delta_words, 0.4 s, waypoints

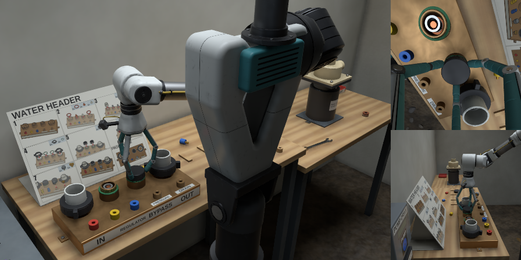R -175 691 1033, 0 100 0, 23 0 97, 52, tips 0 -33 199, 28 16 199, -28 17 199. Base. Camera 787, 1 47 88, 100 -1 0

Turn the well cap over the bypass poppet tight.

R up 1 ccw 2 open 4t500499500i501501500m498501500 B500500500
